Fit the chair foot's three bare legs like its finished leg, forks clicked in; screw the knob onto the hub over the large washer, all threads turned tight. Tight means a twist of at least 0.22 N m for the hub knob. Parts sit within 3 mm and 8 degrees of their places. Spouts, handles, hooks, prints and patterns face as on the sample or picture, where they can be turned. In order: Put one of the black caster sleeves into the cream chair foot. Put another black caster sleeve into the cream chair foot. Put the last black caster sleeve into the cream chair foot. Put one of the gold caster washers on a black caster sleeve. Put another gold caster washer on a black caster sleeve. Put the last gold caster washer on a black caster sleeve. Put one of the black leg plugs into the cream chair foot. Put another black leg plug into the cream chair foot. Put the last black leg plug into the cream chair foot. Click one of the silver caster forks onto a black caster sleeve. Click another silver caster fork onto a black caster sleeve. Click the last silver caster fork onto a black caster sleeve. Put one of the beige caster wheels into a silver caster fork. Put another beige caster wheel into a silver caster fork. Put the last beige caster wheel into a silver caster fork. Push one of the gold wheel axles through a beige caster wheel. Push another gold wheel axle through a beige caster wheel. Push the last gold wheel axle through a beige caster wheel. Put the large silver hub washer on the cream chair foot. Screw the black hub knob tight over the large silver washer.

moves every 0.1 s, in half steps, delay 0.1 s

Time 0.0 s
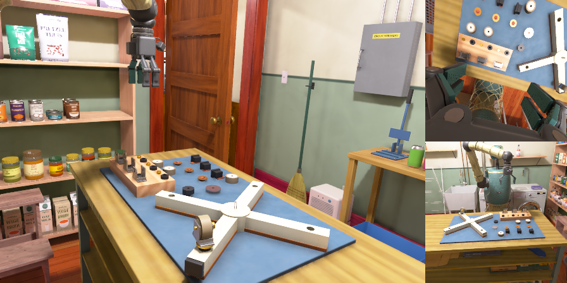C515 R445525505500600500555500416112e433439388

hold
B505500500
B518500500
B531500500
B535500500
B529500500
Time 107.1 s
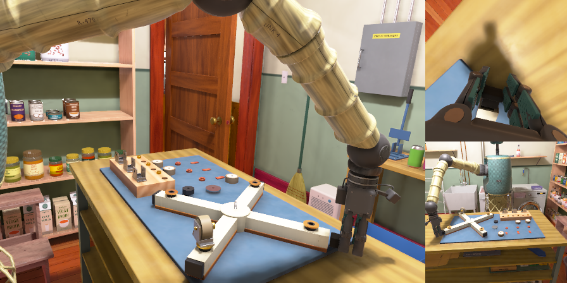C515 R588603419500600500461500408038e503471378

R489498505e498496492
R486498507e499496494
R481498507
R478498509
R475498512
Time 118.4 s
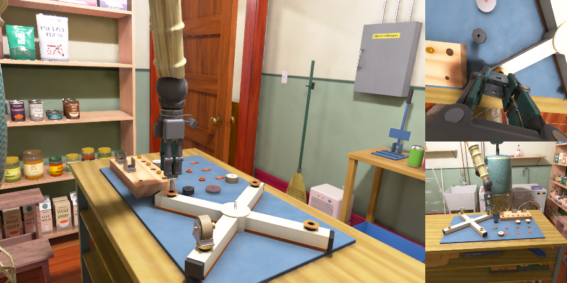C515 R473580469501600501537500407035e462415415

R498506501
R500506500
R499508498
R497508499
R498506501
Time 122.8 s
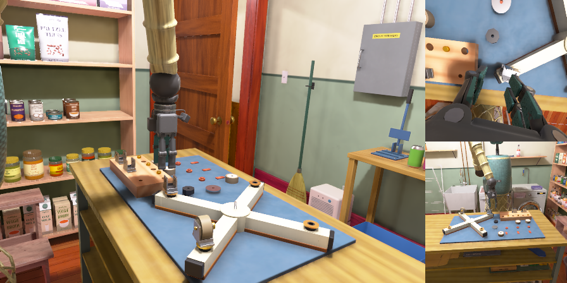C515 R464576480500600500540500408050e456413422

R435496581500494500500
R435498581501494502500
R435498581501494502500e474512555
R435498581500494500500e473512553
R434500579500494500500
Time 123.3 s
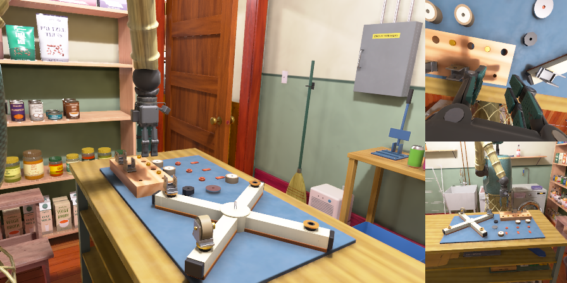C515 R446576502500600499545499411050e447415439

R434502579503494501500
R435504581503494501500
R437504580501494502500e471522554
R437508580500494500500e473526553
R436512578500494500500
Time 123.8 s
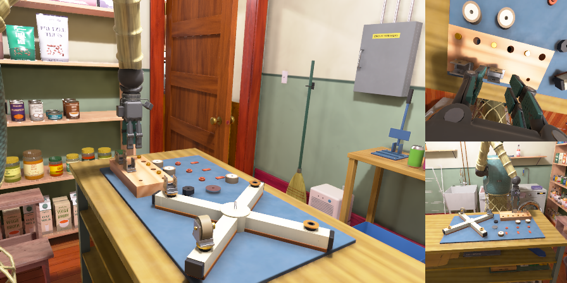C515 R428577524500600499550499413050e437421455

R439522572501494502500
R448530566503496501500
R463540547502496499500e493542546
R480546528e518548531
R494546510e529544519
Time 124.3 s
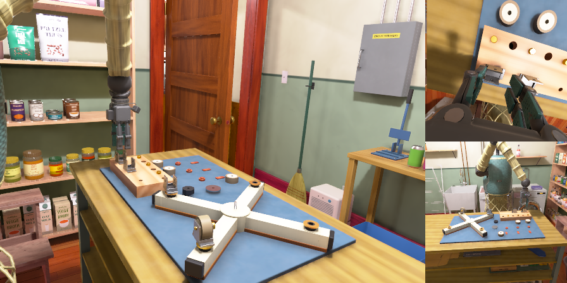C515 R416586539500600499553499416050e433432469

R498542501e530538512
R500530500e525528506
R500518500e519520502
R500508500
hold
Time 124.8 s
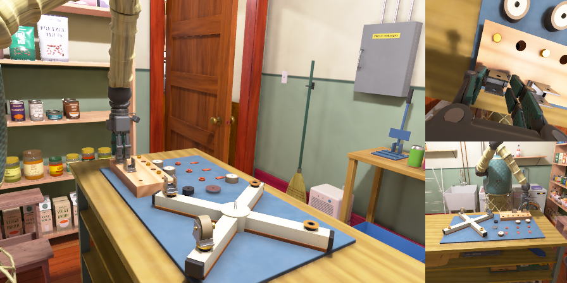C515 R416593540500600500554500416050e439439471

hold
hold
hold
R500502500e508506498
R500506500e517512498
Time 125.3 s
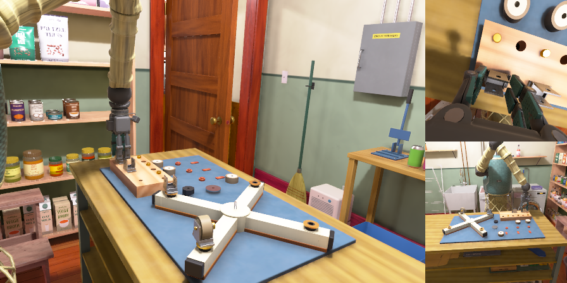C515 R416594540500600500554500416050e440440470

R500508500500498500500e519514497
R500506500e517512498
hold
R500500500
hold
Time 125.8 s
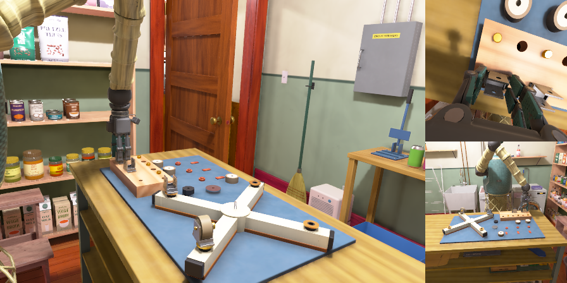C515 R416595540500600500554500416050e443442470

R500500500500500500460
R500500500500500500460
R500500500500500500460
R499500498500500500465
hold
hold
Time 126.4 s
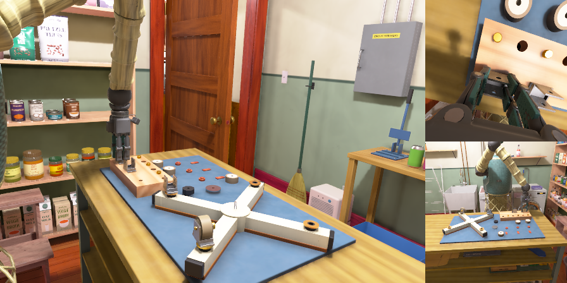C515 R416595539500600500554500416035e443442470

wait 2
R500488500
R500474500
R500456500
R499444498e509470469
R504442498e513472467
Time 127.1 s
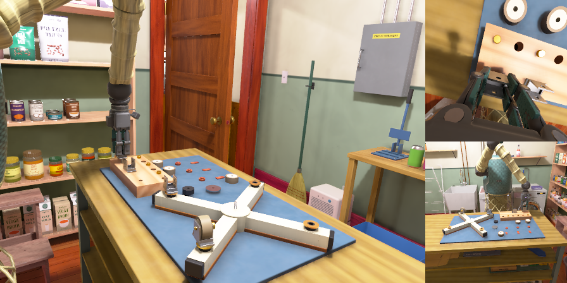C515 R416586539500600500554500416035e443437466

R509448496e512476470
R524462490500502500500
R544474485
R569478477500504500500
R587484469e554498447
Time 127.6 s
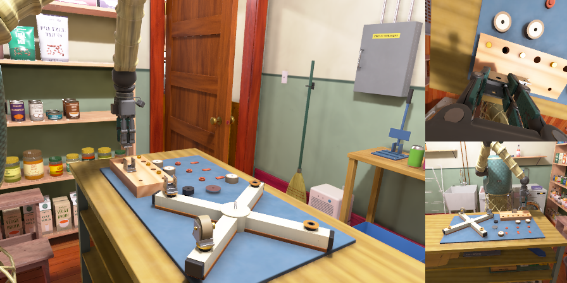C515 R425576536500600500553500415035e449431456

R596488464500504500500
R600492462500504500500
R600492464500504500500e552506443
R600494464500504500500e552510443
R602498463499504498500e547510446
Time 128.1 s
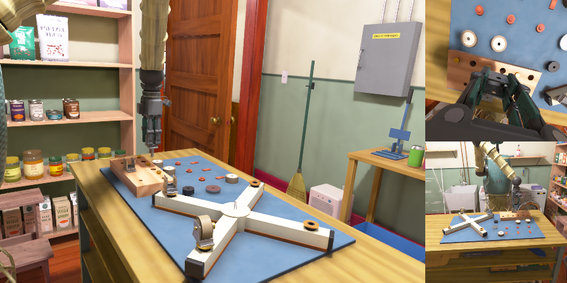C515 R453574526500600501550501413035e465433440

R602498463499506498500e545512447
R600498462
R601498462500504500500
R602500463500506500500e539518448
R602500463e538522450
